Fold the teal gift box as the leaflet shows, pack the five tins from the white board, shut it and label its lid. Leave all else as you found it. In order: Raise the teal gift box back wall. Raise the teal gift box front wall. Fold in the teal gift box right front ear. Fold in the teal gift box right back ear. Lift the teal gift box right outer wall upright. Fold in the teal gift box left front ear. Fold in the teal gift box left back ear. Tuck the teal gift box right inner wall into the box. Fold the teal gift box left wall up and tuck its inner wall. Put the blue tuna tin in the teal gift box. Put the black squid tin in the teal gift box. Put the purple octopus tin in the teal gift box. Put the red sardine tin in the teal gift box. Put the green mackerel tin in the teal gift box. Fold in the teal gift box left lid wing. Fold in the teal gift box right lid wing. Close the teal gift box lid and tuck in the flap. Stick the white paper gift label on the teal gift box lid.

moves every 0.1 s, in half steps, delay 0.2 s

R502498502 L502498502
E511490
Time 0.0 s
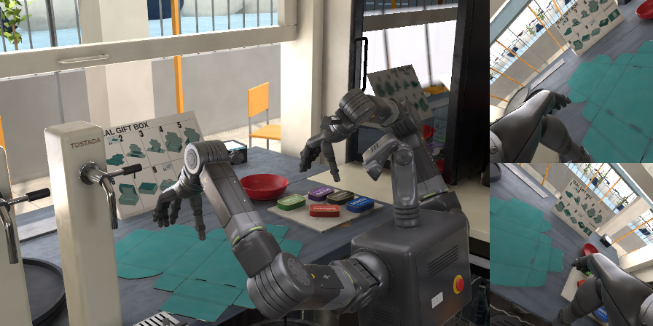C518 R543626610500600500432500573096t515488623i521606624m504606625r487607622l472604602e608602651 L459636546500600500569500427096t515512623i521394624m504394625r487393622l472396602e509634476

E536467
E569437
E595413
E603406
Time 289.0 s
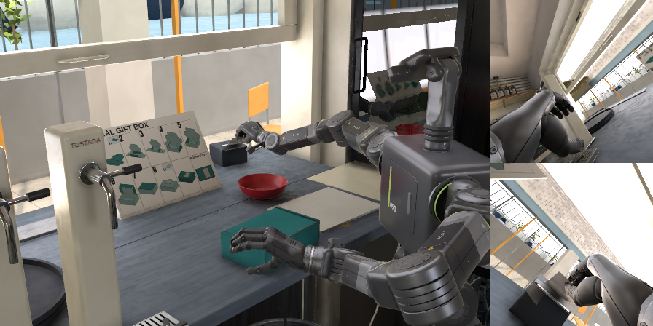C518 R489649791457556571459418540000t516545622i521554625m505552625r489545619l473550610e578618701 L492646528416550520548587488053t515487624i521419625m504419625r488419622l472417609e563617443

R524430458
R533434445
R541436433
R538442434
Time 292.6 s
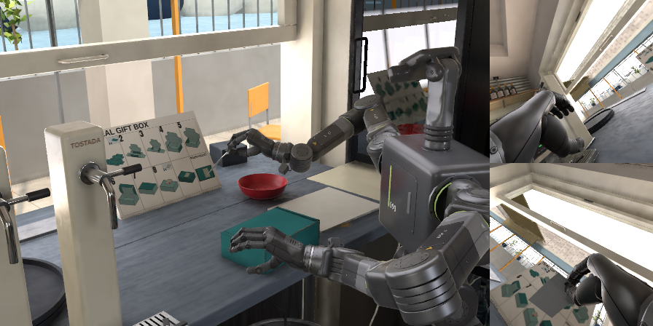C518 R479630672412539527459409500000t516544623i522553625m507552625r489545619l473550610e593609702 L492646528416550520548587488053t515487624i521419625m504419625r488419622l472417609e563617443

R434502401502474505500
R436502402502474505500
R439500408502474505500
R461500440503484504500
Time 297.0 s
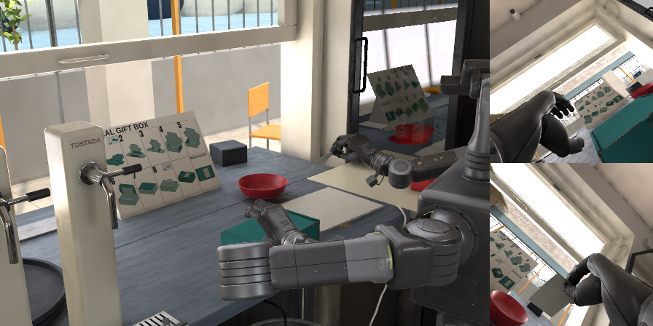C518 R565631674437534570467407516000t516543623i522553625m507552625r489545619l473550610e680622634 L504646569454550574526587457053t515487624i521419625m504419625r488419622l472417609e494617459

hold
hold
Lt503498501i500498500
Lt526486500i501488500m500490502r500496500
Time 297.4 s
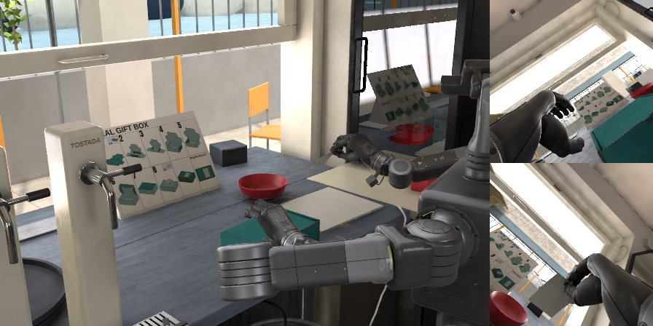C518 R565631673437534570467407516000t516543623i522553625m505552625r489545619l473550610e680622634 L504646569454550574526587457053t515487624i521419625m504419625r488419622l472417609e494617459

Lt548463488i503458489m500468501r499484500l498493499
Lt551442471i505447479m500446491r497464495l494483494
Lt526431456i504458478m500445481r496447481l491472487
Lt494440459i503479485l491470480
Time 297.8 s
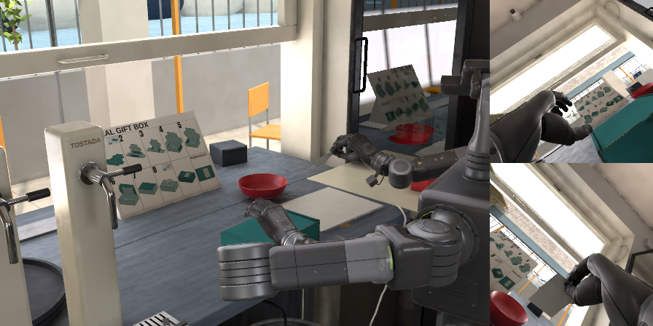C518 R565631673437534570467407516000t516543623i522553625m505552625r489545619l473550610e680622634 L504646568454550574526587457056t561456615i523382617m504388626r487402622l470410608e494617459

Lt483463473i501493493r498478486l494477482
Lt494489491i500498498m500493493r499491492l498493494
Lt497505505i494518514m500514509r499501501l499499499
Lt495521513i491550526m500564516r501535517l501519513
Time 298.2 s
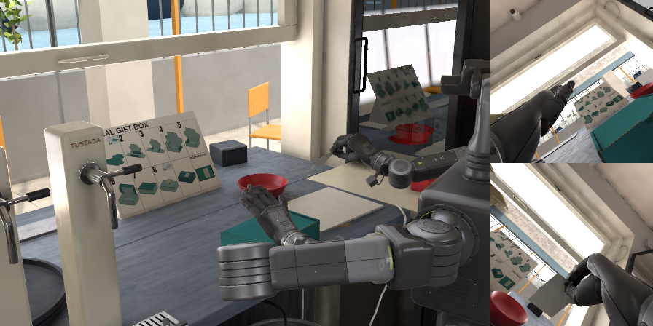C518 R565631673437534570467407516000t516543623i522553625m505552625r489545619l473550610e680622634 L504646569454550574526587457026t559398574i526361602m504352608r483361603l461379588e494617459

Ri497479489 Lt482533513i491578522m501598488r505584505l508555512
Rt501524488i497480489 Lt470543503i497570509m502584461r507593465l515576485
Rt503523488m500487492 Lt471538494i501546498m502542456r506561446l514559462
Ri498479488 Li501518497m501510477l511527462
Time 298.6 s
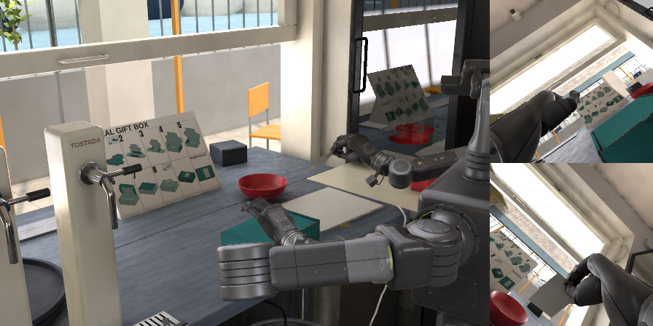C518 R565631673437534570467407516000t516543623i521553625m505552625r489545619l473550610e680622634 L504646569454550574526587457000t544428588i516433628m505446602r488441608l467435601e494617459

Rt503522488i498480489 Lt489513498m501503493
Rt503523488m502490494 Lt496503499i500504499m500501494r500500497l501501494
Rm503491495 Lt498502499m500500495l500500496 E506502
Lt498502499 E525506
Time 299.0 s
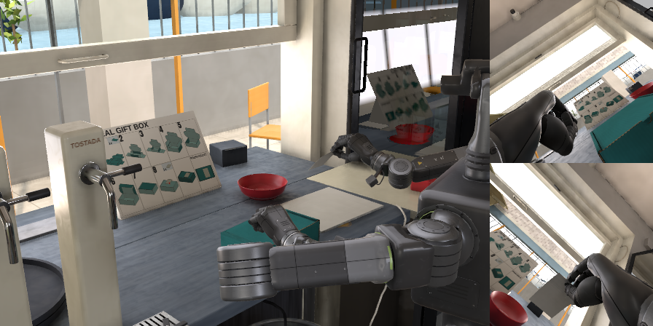C518 R565631673437534570467407516000t515542622i521552625m502550624r489545619l473550610e680622634 L504646568454550574526587457000t523454582i517450625m506457578r490460566l478462563e494617459

Rt503523488 Lt499501499 E556513
Rm502489493 Lt498500499i500501500 E591521
Lt499500499 E621528
Rt502522488m500488492 E641532
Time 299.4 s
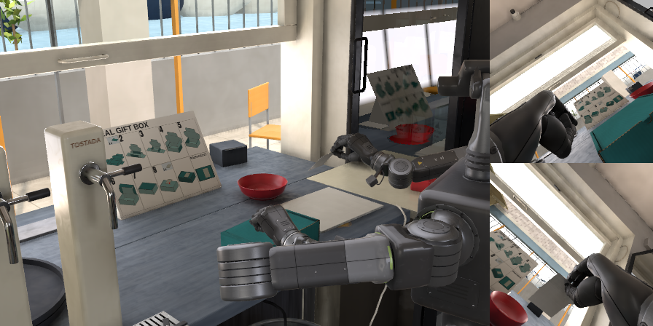C518 R565631673437534570467407516000t516542622i521552625m505551624r489545619l473550610e680622634 L504646569454550574526587457000t522456581i517451625m506457575r490460566l478462560e494617459

Ri499482490m497486491 E648534
Rm498487492 E640532
Rm500489494 E620527
Ri502481489 E588520
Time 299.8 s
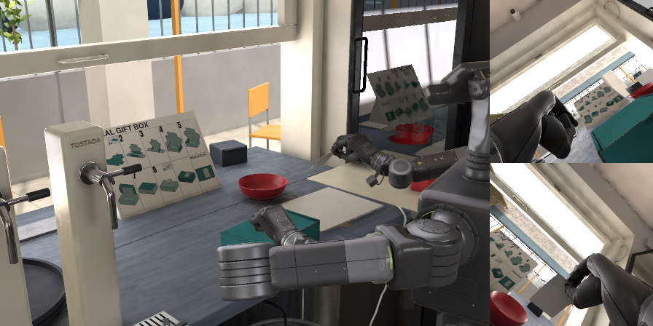C518 R565631673437534570467407516000t515542622i518552624m504550624r489545619l473550610e680622634 L504646569454550574526587457000t521456580i517453624m506457575r490460566l478462560e494617459

Rm501492495
Rt504522489
Rm502493496
hold
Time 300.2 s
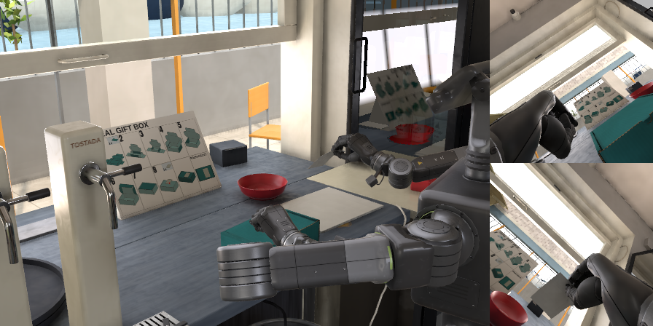C518 R565631673437534570467407516000t514542622i518552624m502549623r489545619l473550610e680622634 L504646568454550574526587457000t521456580i517453624m506457575r490460566l478462560e494617459

Rt503521488
Ri502481489m502492495
Rt503520489
R491498486t503521490m501491495 L497498503497504500500
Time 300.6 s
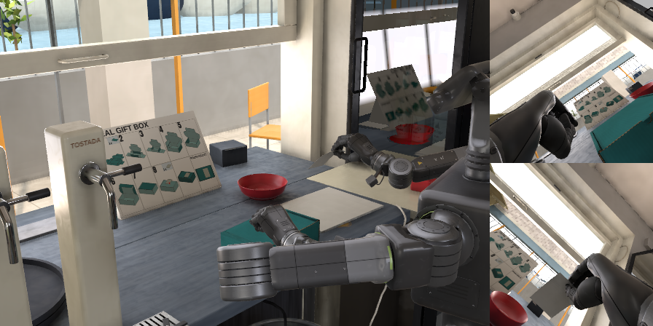C518 R565631673437534570467407516000t514542621i518551623m503550623r489545619l473550610e680622634 L504646569454550574526587457000t521456580i517453624m506457575r490460566l478462560e494617459

R471504450503498503500t503522490 L490496519487514499500
R449508415504496504500t503523490i501481490 L484494534477524498500
R437512395506496506500m503493496 L481492543473528496500
R434510395506496506500t503524490i500480490 L481494543472530495500
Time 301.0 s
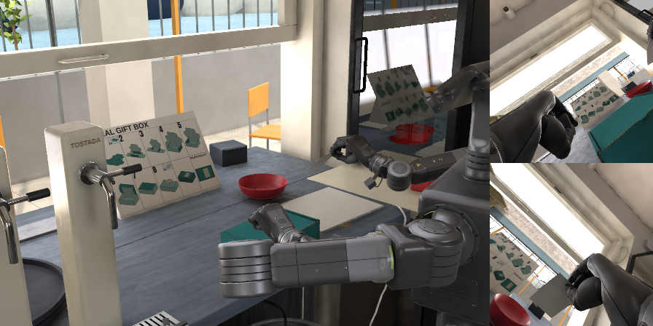C518 R560632665436533569468406515000t514541621i519551623m502549623r489545619l473550610e676625636 L503646572461556573523583449000t521456580i517453624m506457575r490460566l478462560e494613458

R434512395504496504500e413552522 L483494544470530496500e506440514
R436512394504494504500m501489493e403552518 L483492544470532496500e505436527
R437510395506494506500t502524489i498481490m500487492 L485492544470532496500e508436535
R438510394506494506500i498482490 L484492546472530495500e509440545
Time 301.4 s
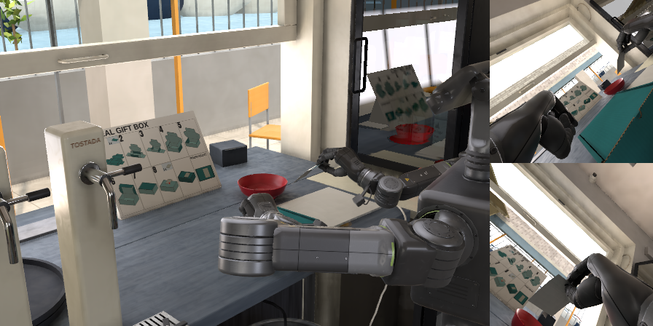C518 R547634645433528569471405511000t515542622i521551624m505552624r489545619l473550610e659635641 L500646581477571567512570430000t521456580i517453624m506457575r490460566l478462560e495602460

R436510394506496506500 L484492546472530498500
R438512397506496506500t503525489i498481490 L484494546472530498500
R441514405504496504500e395552474 L484492546472530498500
R447518416504496504500e409542471 L485492547470530496500
